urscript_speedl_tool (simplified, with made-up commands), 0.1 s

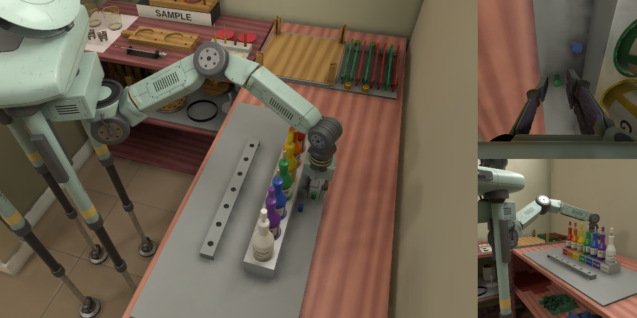R 198 937 705, 0 100 0, -95 0 32, 33. Base. Camera 981, -3 74 67, 100 4 0

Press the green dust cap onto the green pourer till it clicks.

speedl(in_tool([0.000, 0.000, 0.019, 0.00, 0.00, 0.00]), a=5)
rq_move(185)
set_base([0.000, 0.000, 0.00])
